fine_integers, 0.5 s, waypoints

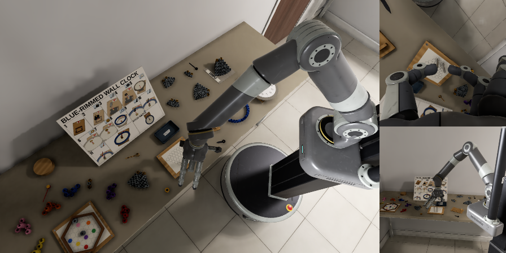R 580 182 109, -1 6 -100, -3 100 6, 22, tips 0 -24 158, 30 124 157, 0 22 160, -30 124 157. Base. Camera 601 480 1049, 3 -43 -90, -97 -21 8
58013,18153,10916,445,-31319,-1005,2216,0,-2383,15818,3034,12449,15697,0,2163,16021,-3034,12447,15689,0,0,0

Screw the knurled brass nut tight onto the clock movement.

64839,30144,9892,9127,-29795,-1230,2221,0,-2413,15825,3034,12455,15690,0,2191,16035,-3034,12454,15681,-1,0,1
